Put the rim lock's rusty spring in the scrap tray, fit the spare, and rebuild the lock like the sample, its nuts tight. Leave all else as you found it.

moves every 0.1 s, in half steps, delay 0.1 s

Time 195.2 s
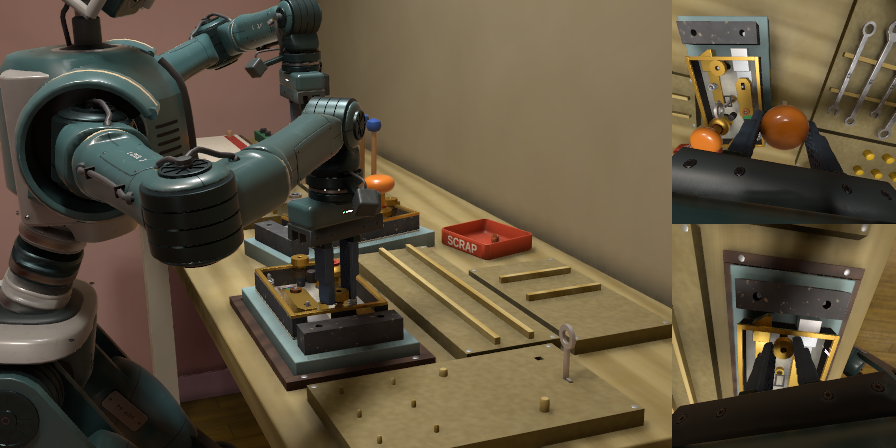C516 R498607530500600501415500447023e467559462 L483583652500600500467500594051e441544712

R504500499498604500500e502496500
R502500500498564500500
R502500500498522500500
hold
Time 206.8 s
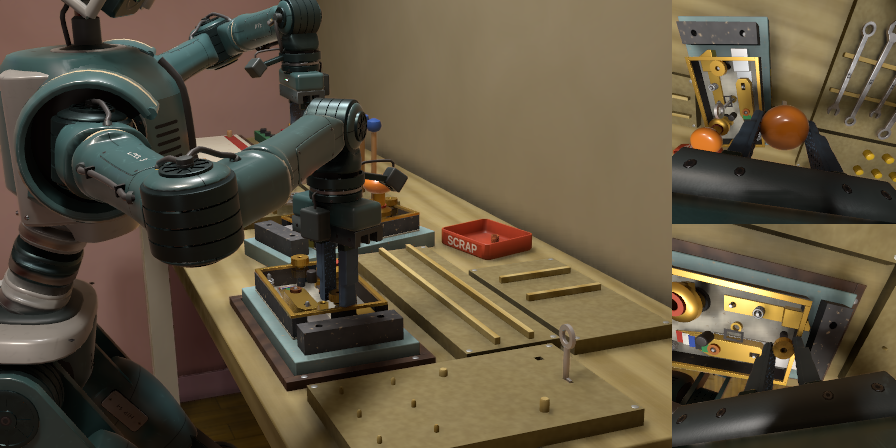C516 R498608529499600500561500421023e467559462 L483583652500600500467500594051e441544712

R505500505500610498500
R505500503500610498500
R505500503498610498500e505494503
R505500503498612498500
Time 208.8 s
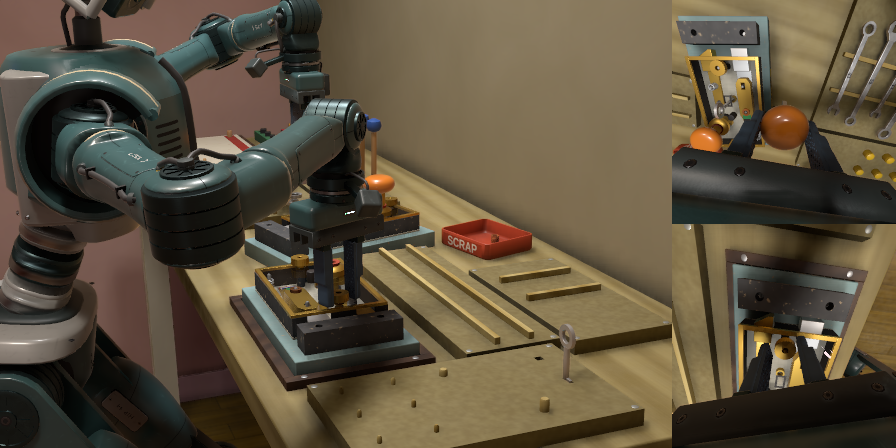C516 R499608530500600501429501430031e467560462 L484583652500600500467500594051e441544712

R500500500500396500500
R500500500500394500500
R500500500500394500500
R500500500500394500500
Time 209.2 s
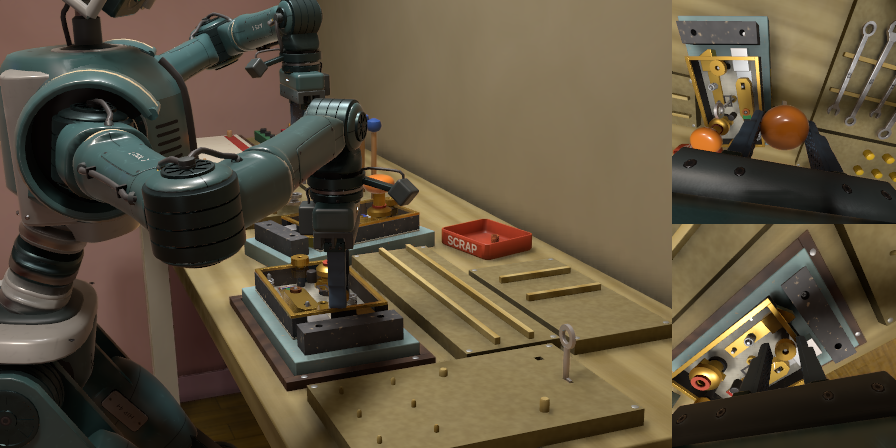C516 R499608530500600500501500400031e467560462 L484583652500600500467500594051e441544712

R500500500500394500500e502494502
R500500500502394500500
R500500500502396500500
R500500498500396500500
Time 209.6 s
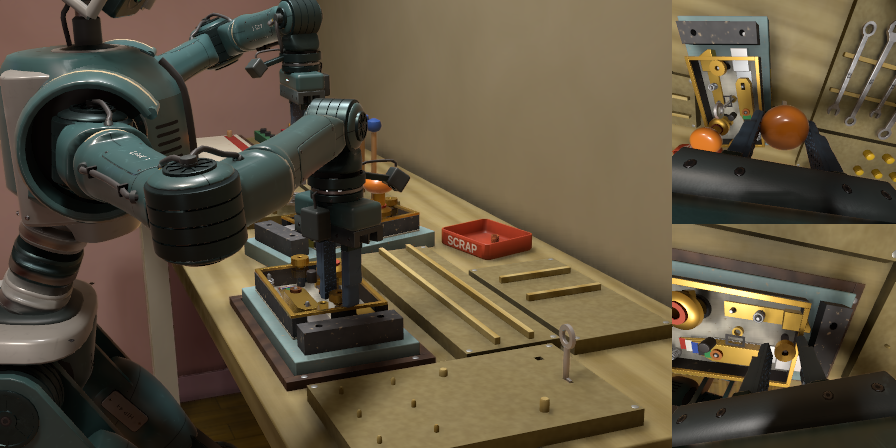C516 R499608530500600500573500431031e467559462 L484583652500600500467500594051e441544712

R500500500500394500500
R500500500500394502500
R500500500500394500500e500494498
R500500500500394500500
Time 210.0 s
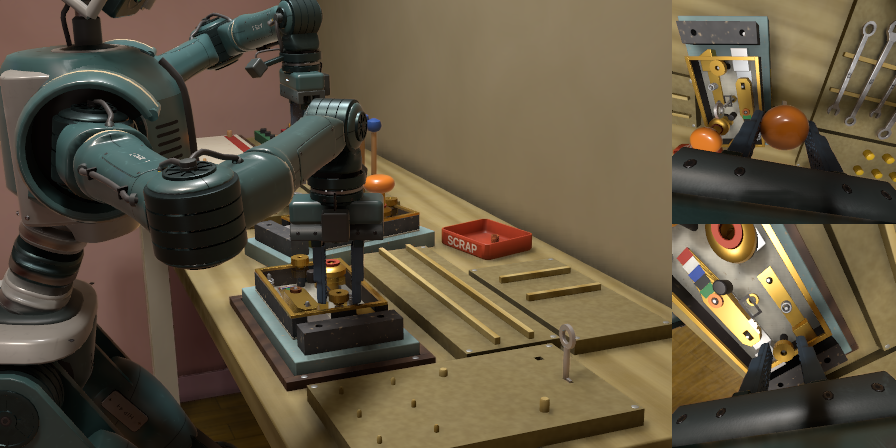C516 R499608530499600500600501504031e467560462 L484583652500600500467500594051e441544712

R500500500500394500500
R500500500500394500500
R500500500500402500500
R500500500500440502500
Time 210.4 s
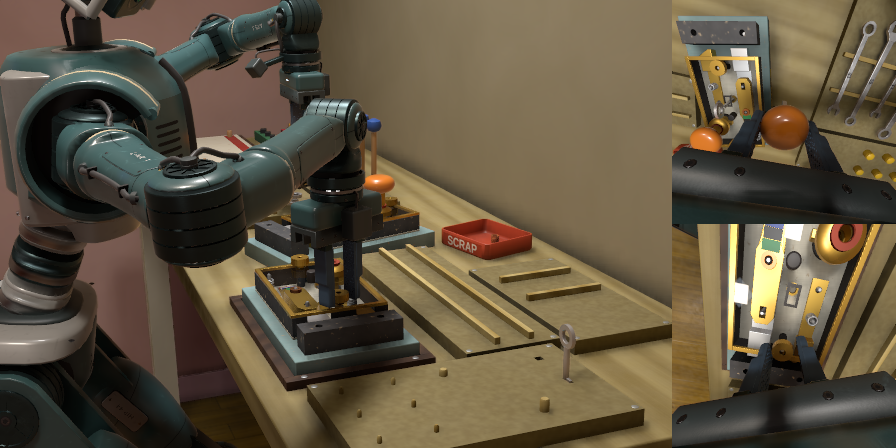C516 R499608530500600499567500575031e467560462 L484583652500600500467500594051e441544712

R500500500500478502500
hold
hold
R500500500500544500481
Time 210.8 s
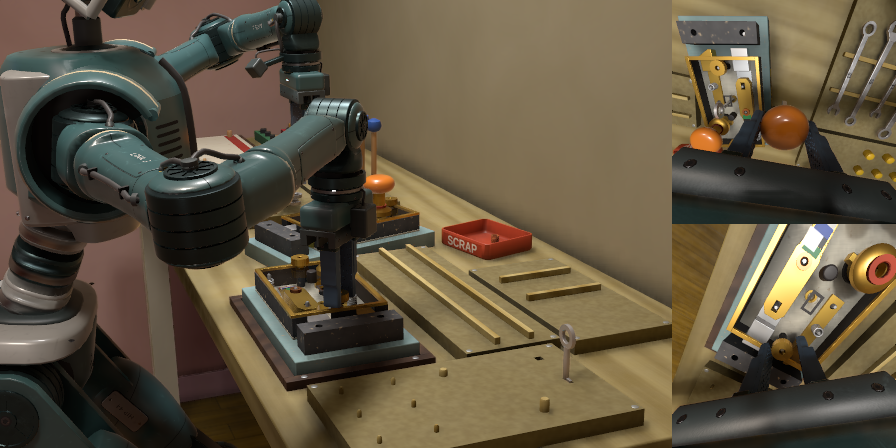C516 R499608530500600499544501590031e467560462 L484583652500600500467500594051e441544712

R500500500500586498500
R500500500500600498500
R500500502500602500500e500492498
R500500502500602500500
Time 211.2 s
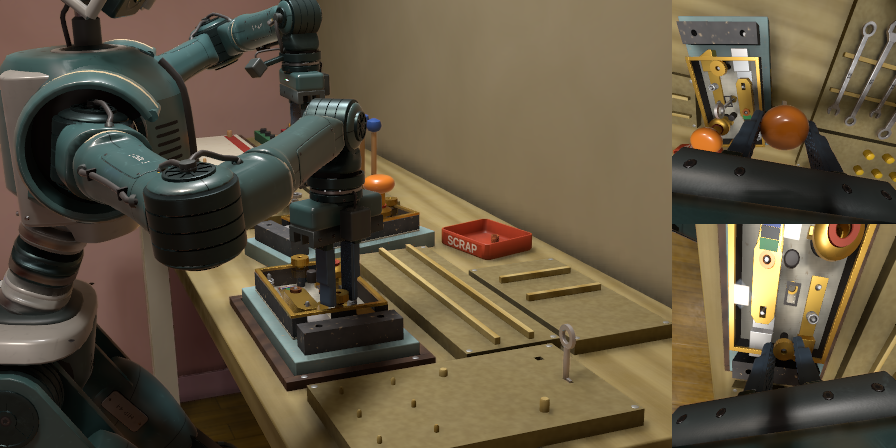C516 R499608529500600499582501557023e467560462 L483583652500600500467500594051e441544712

R500500502500602500500
R501500504500602500500
R501500504500602500500
R503500504500602500500
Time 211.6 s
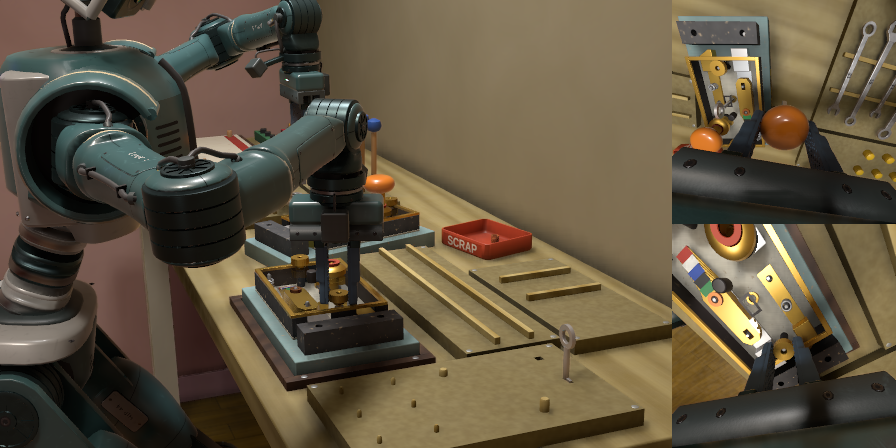C516 R499608529499600500599501484023e467559462 L483583652500600500467500594051e441544712

R503500504500602500500
R503500504500602498500
R503500504498602498500
R503500504498600500500e504492501
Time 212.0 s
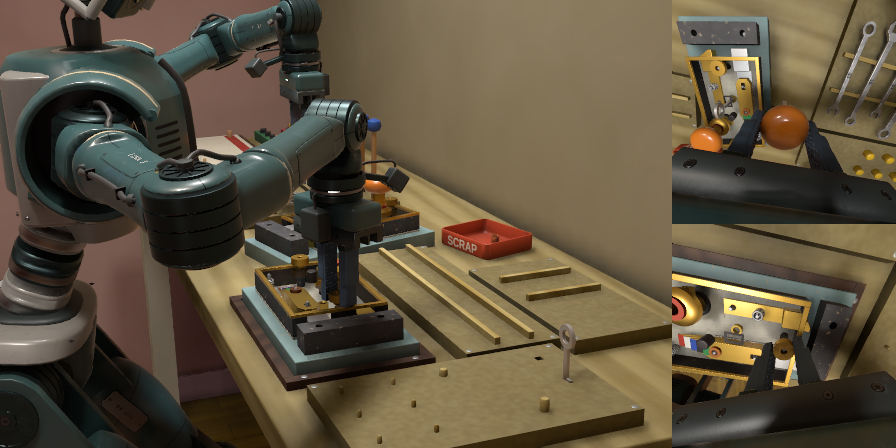C516 R499608529499600500559501419023e467560462 L483583652500600500467500594051e441544712

R503500504500596498500
R503500504500576498500
R503500504500554498500
R503500504500542498500
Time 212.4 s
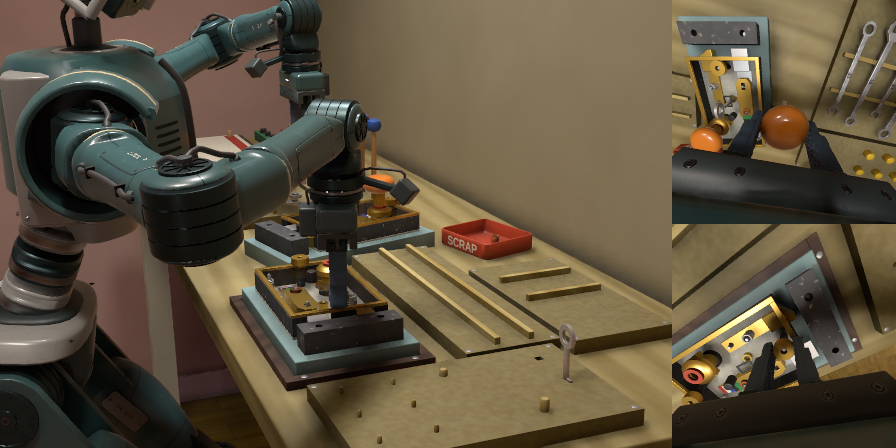C516 R499608529499600501495501400023e467559462 L483583652500600500467500594051e441544712

R503500504500540500500
R503500504498540500500
R503500504498540498500
R503500504500540498500
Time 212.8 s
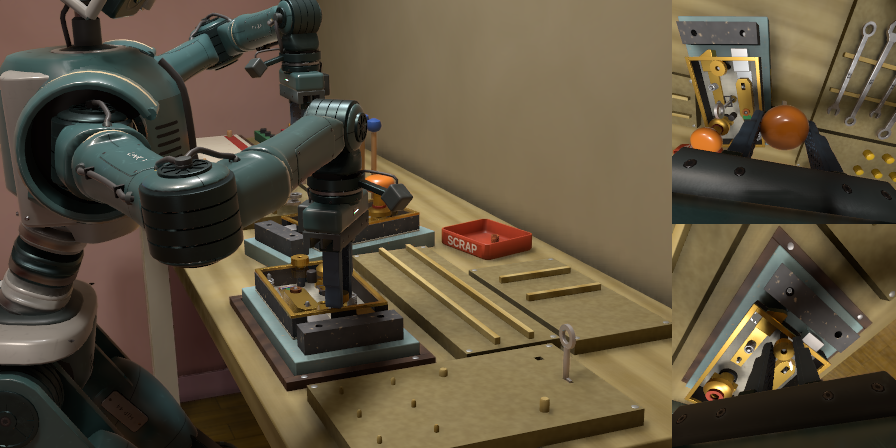C516 R499608529499600501464500407023e467559462 L483583652500600500467500594051e441544712

R503500504500540500500
R503500504500540500500
R503500504500542500500
R503500504500542500500
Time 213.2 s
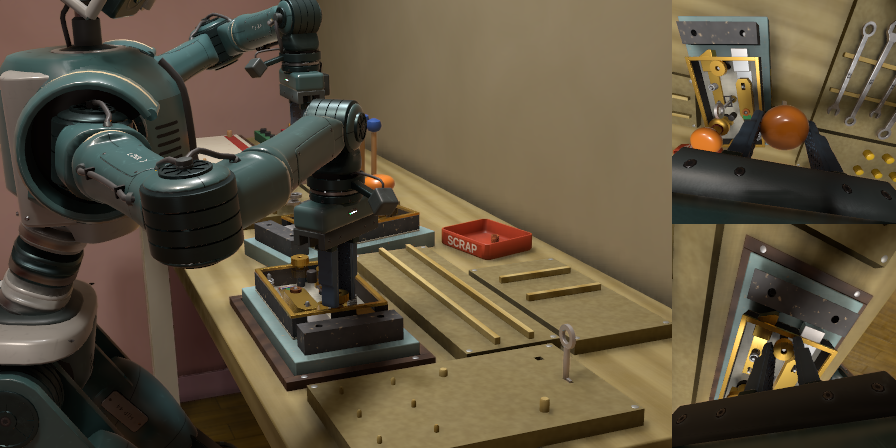C516 R499608529500600501438500422023e467560462 L483583652500600500467500594051e441544712

R503500504500540500500
R503500504500530500500
R503500504500522500500
R500500500500494500500
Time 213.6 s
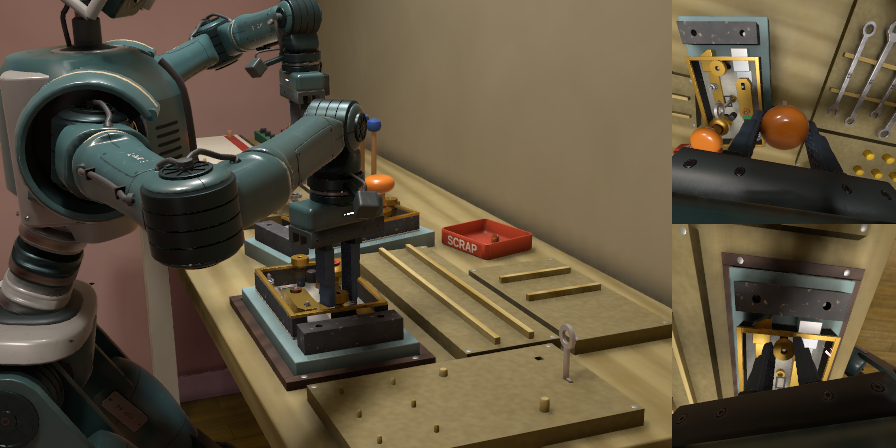C516 R499608529500600500419500441023e467560462 L483583652500600500467500594051e441544712

hold
hold
hold
hold
R500500502500496500511
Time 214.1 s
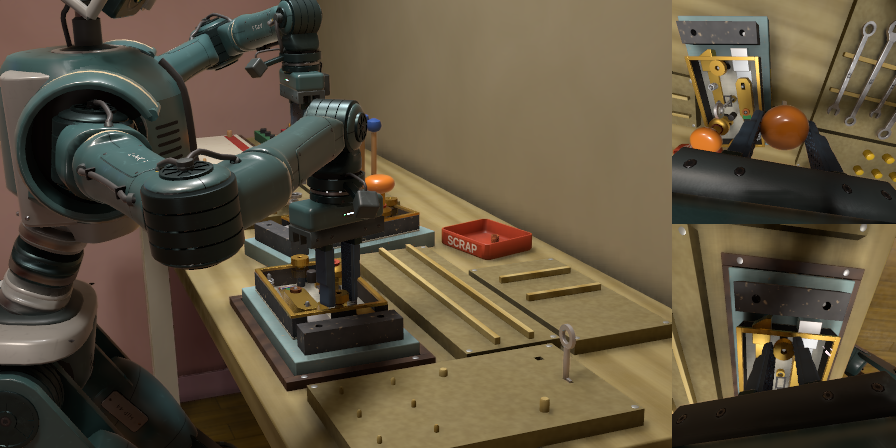C516 R499608529500600500420500440023e467560462 L483583652500600500467500594051e441544712

hold
R500500500
hold
hold
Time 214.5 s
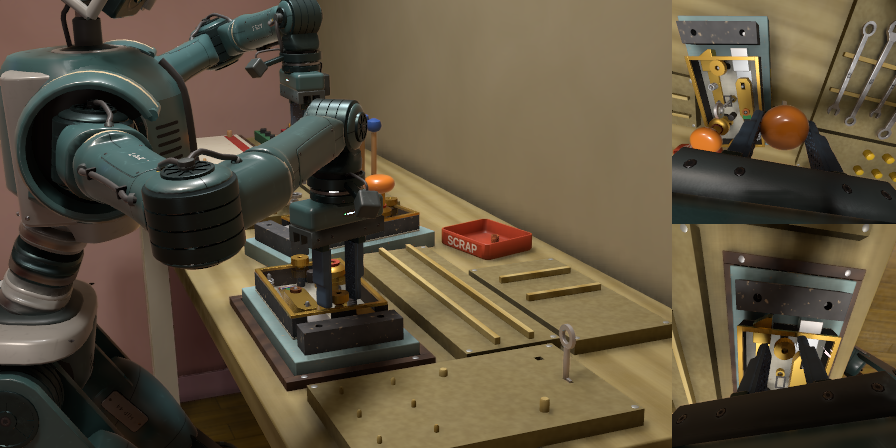C516 R499608530500600500421500438034e467560462 L484583652500600500467500594051e441544712

R500496500
R500490500
R500482500
R505478497500502500492
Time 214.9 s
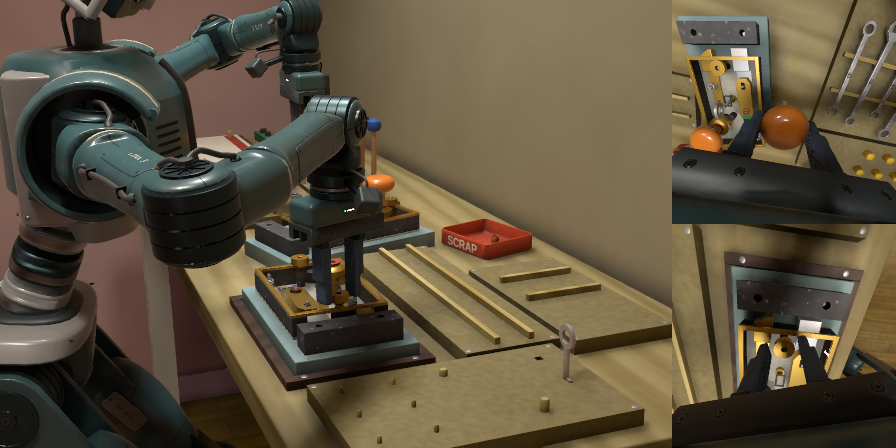C516 R499606530500600500421500438034e467560462 L484583652500600500467500594051e441544712

R515476491500504500500
R533478481500506500500
R556484464500510500500
R576490452500512500500
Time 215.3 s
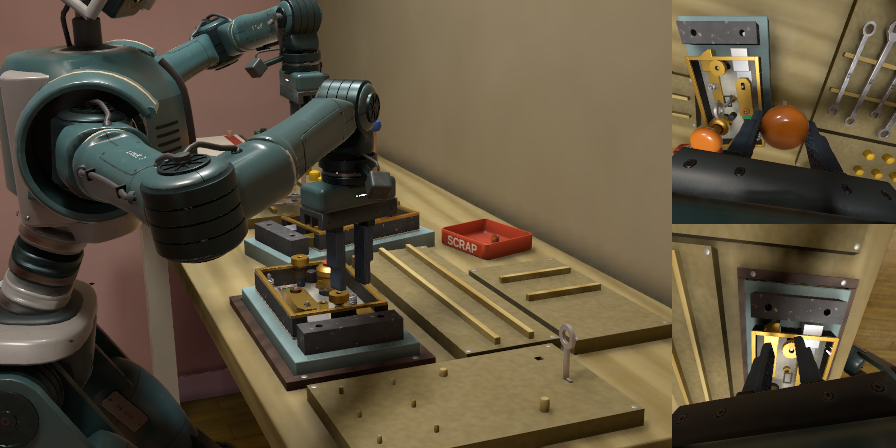C516 R504602526499600500419500441026e467558462 L483583652500600500467500594051e441544712

R589494445500512498500
R593496445500512498500
R593496445500512498500
R594496442500512498500
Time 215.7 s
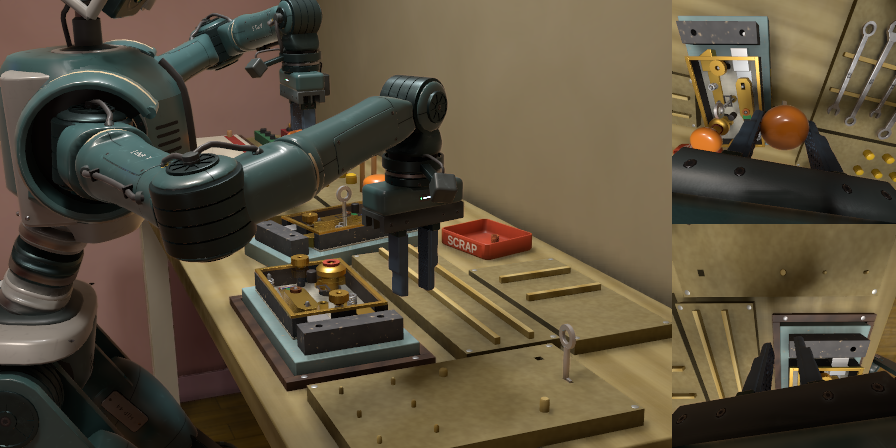C516 R523600514499600500414500449026e469559463 L484583652500600500467500594051e441544712

R594496442500512498500e533492522
R595498444500512498500
R595496444500512498500
R589498445500512498500
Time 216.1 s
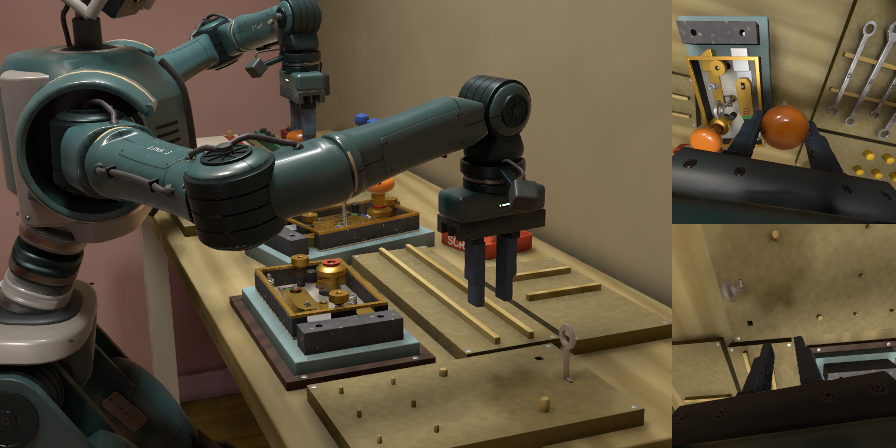C516 R544600502499600501409500458026e476558468 L483583652500600500467500594051e441544712

R580502451499512496500
R564508463497512496500
R538514478498508498500
R518512490498504498500
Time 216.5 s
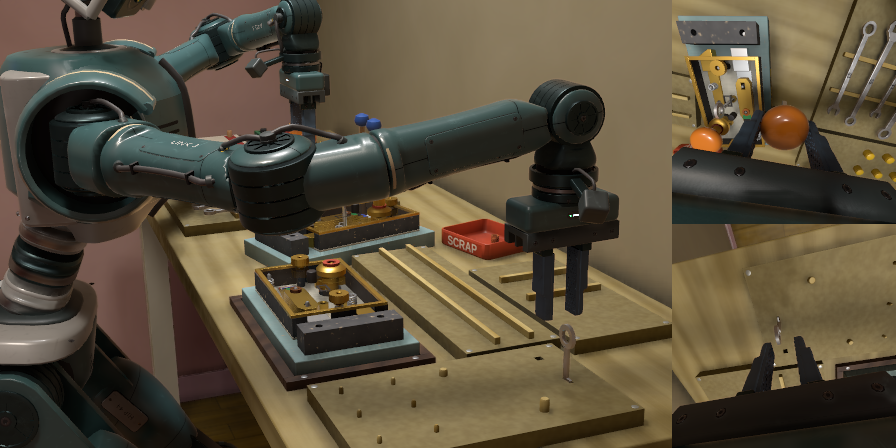C516 R558601493500600501406500465026e485557477 L484583652500600500467500594051e441544712

R507506495
R502502498500502498500
hold
R500500500500500500500
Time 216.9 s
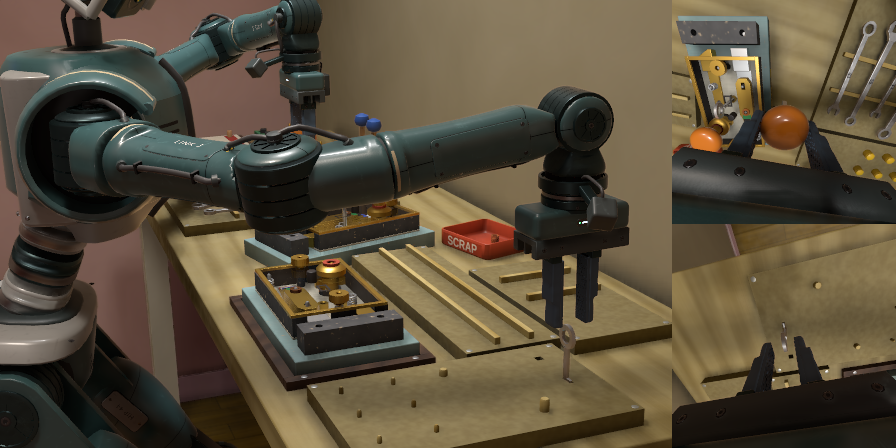C516 R560603491501600500406501467026e486557478 L484583652500600500467500594051e441544712

hold
hold
R499506504500502500500
R497512507500504502500
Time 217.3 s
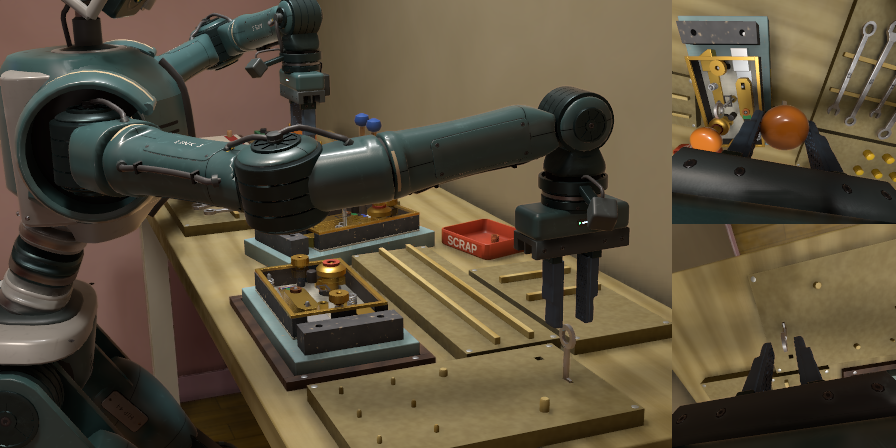C516 R560603492500600500406500467026e486557478 L484583652500600500467500594051e441544712

R497516505
R498518502
R500522500
R502526498
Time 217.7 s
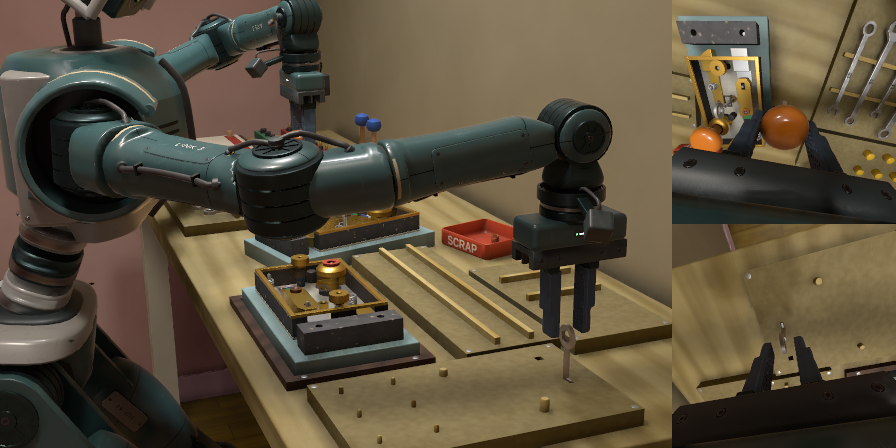C516 R560606493500600500405500469026e486559478 L484583652500600500467500594051e441544712

R500522498
R500512500
R500504500
hold
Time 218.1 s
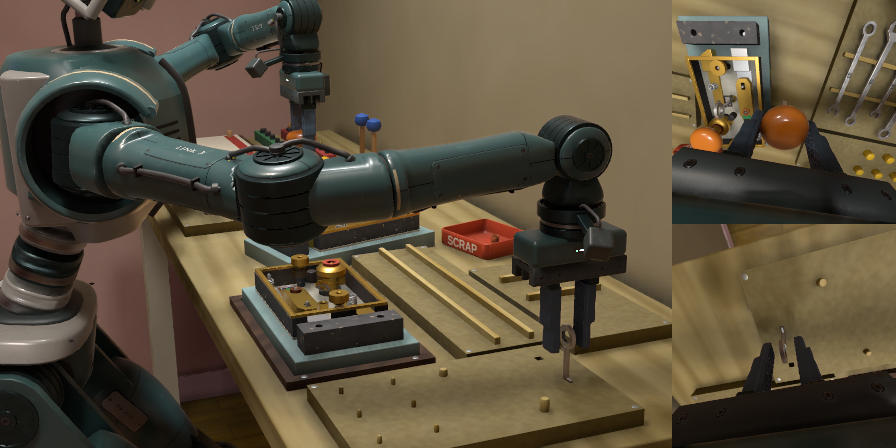C516 R560610492500600500405500469026e486560478 L484583652500600500467500594051e441544712

R500500500500500500474
hold
hold
hold
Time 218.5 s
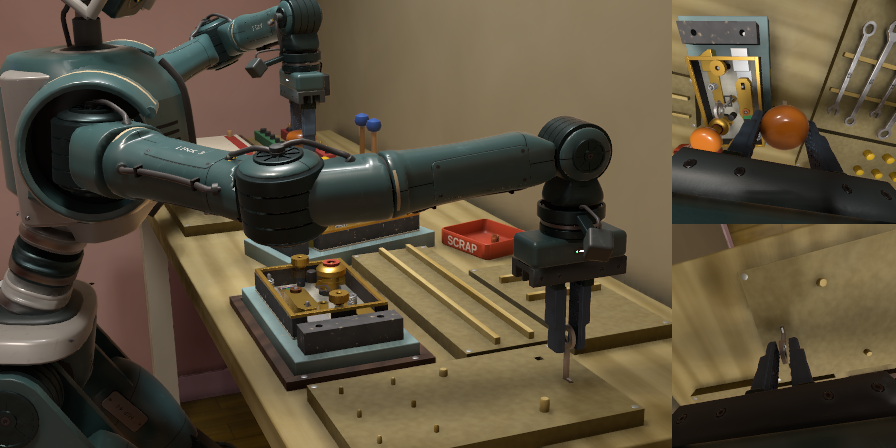C516 R560610492500600500405500469009e486560478 L484583652500600500467500594051e441544712

hold
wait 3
R500494500
R500488500
R500476500
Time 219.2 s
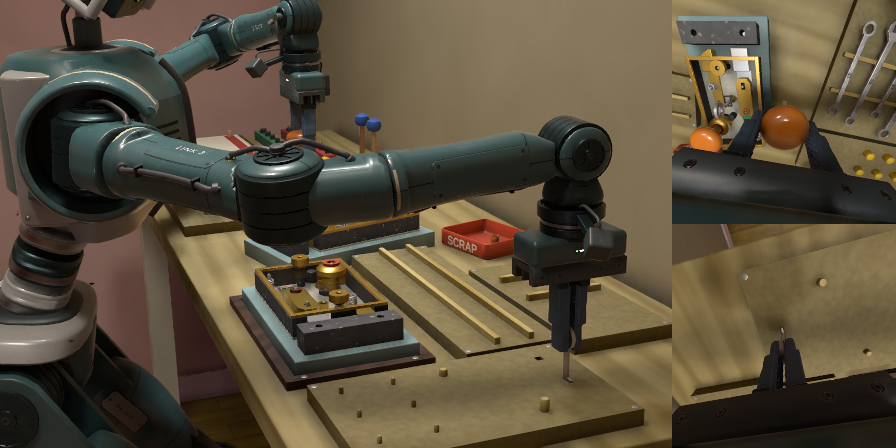C516 R560610492499600500405500469005e486560478 L484583652500600500467500594051e441544712

R498466502
R487464509
R471466520
R447468539
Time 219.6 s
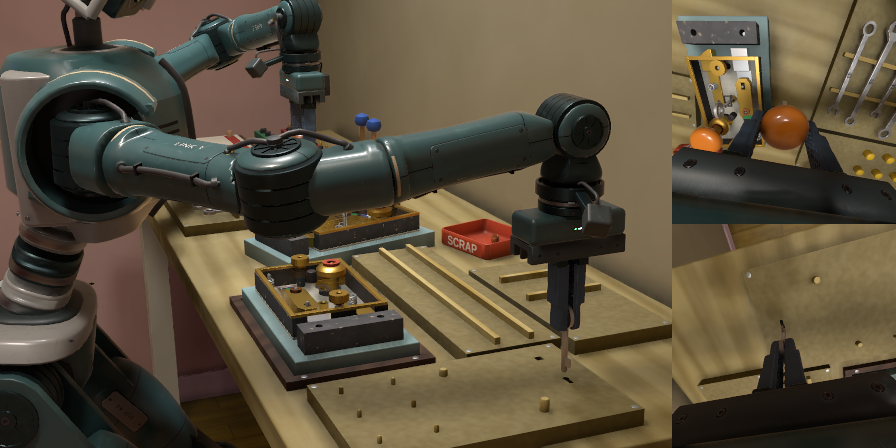C516 R559604493500600500405500469004e486558478 L484583652500600500467500594051e441544712

R428472557
R417476566
R413478566
R411478567
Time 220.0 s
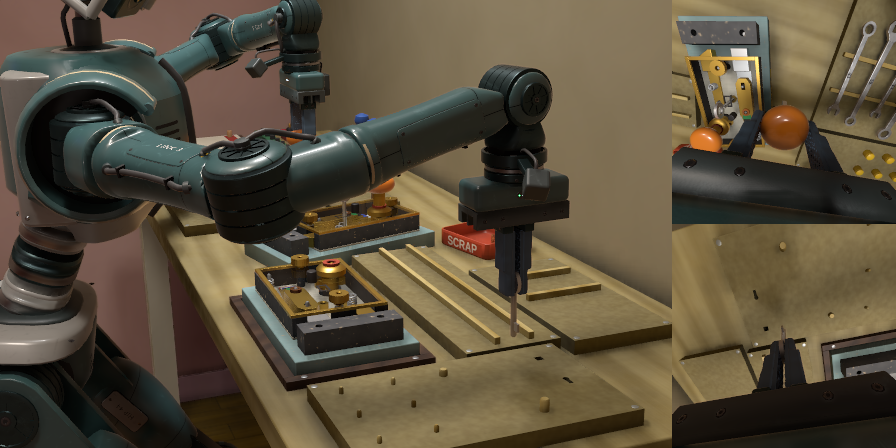C516 R545597504501600500405501469005e479557471 L483583652500600500467500594051e441544712

R412480569
R412482569e488490492
R414484568e495490497
R414486568500500502500e505494505
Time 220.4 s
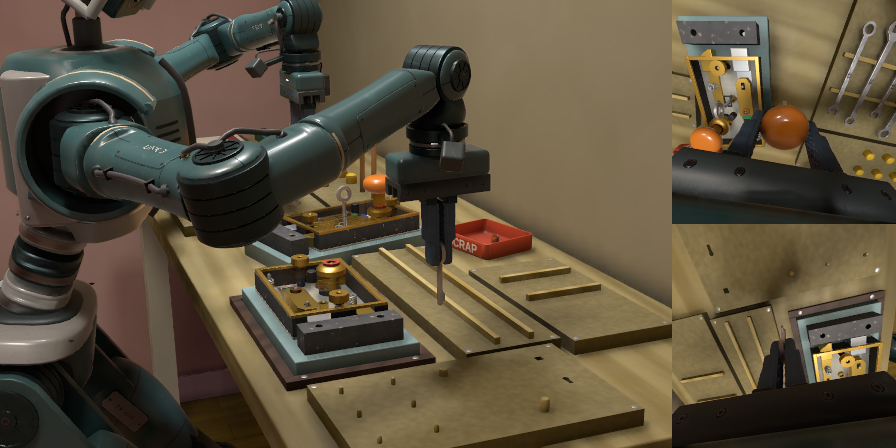C516 R526592519501600500405501469005e475556467 L484583652500600500467500594051e441544712

R414490568e510490510
R412490569500500502500e517492515
R414492568e525490524
R424504560500500502500
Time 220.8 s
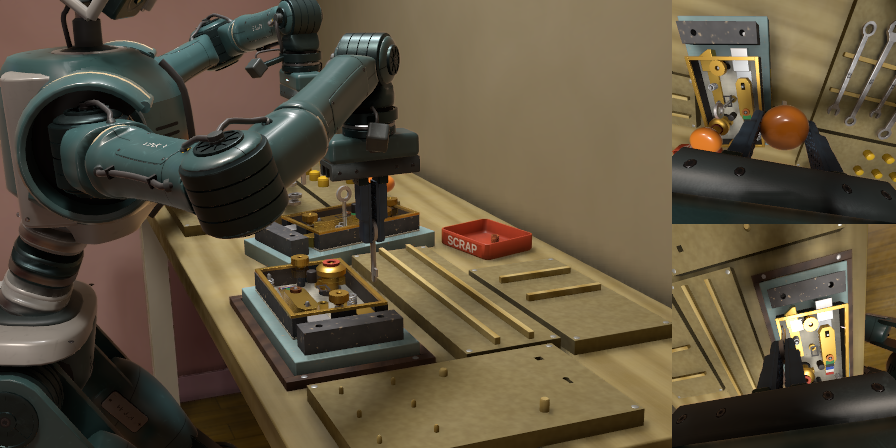C516 R507589534501600500405501469005e476554468 L483583652500600500467500594051e441544712

R438516549
R462522532500500502500
R483522516
R495514505
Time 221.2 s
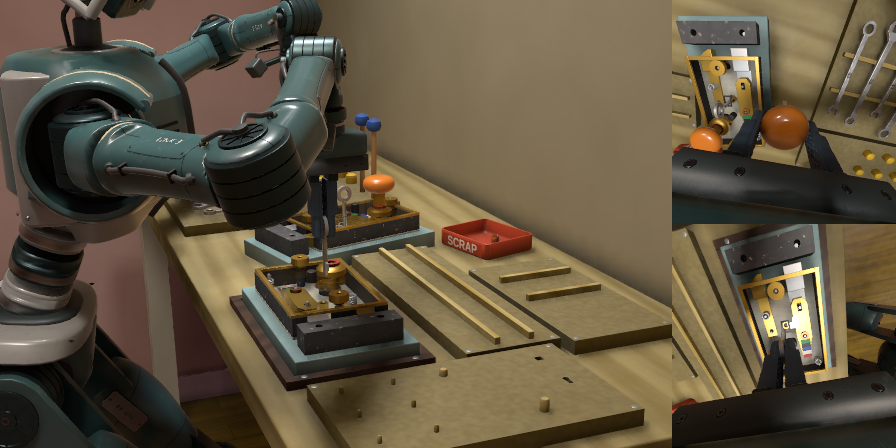C516 R494591545500600500405500469005e481554473 L484583652500600500467500594051e441544712

hold
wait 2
R500500500
R500502502
R500506502
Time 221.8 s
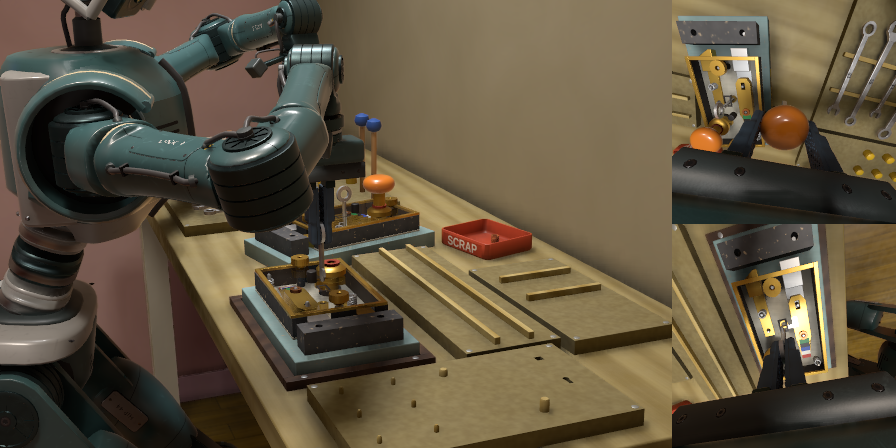C516 R493593546500600500405500469005e481555473 L484583652500600500467500594051e441544712

R500510502
R500510500
R500510500
R500512500
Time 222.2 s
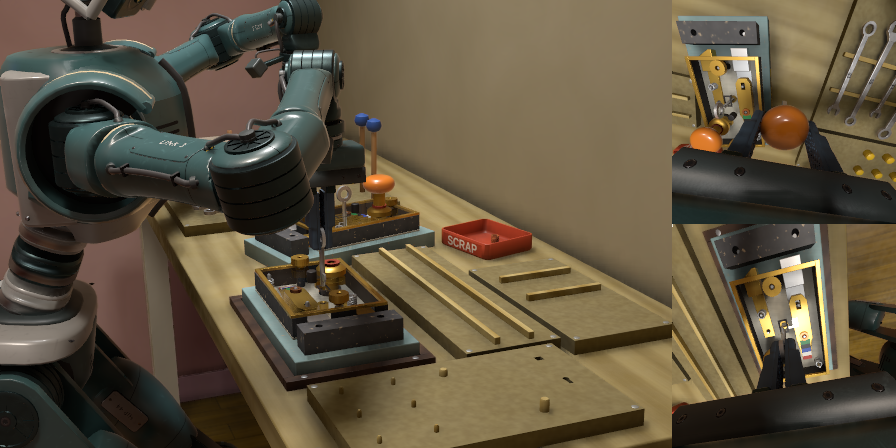C516 R493595546500600500405500469005e482555473 L484583652500600500467500594051e441544712

R500512500
R500512500
R500510500
R500510500
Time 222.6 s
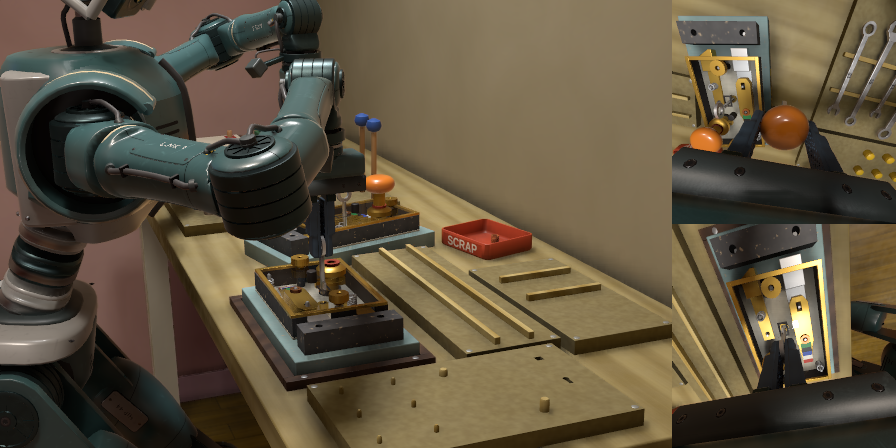C516 R493598546500600500405500469004e481557473 L484583652500600500467500594051e441544712

R500510500
R500512500
R500512502
R500510502
